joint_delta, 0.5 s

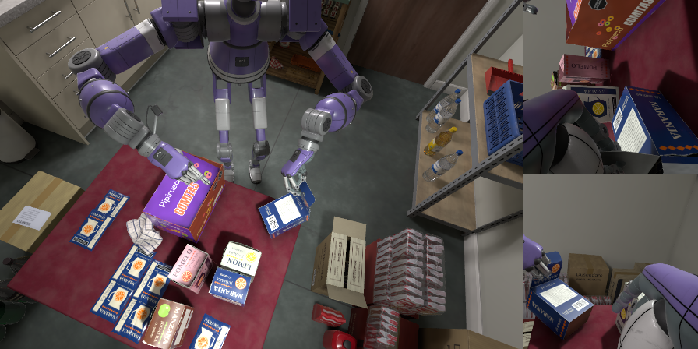R joints 92 64 -59 102 107 -47 -3, 541 -166 221, -6 48 -88, 81 54 24, 54, tips 15 -1 124, 15 94 125, 7 43 75, -10 40 66. L joints 74 45 -47 114 40 -62 -32, 585 141 142, 61 27 -74, -33 94 8, 0, tips 14 -38 124, 23 -49 125, 7 -52 124, -10 -42 56. Torso joints 378. Base. Camera 930 -70 877, -49 11 -87, 12 99 7

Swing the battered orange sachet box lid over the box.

Rt500501500i500500500m500500500r500500500 L556507507447705557322501t504480492i497512494m498509495r500500500 B500500500
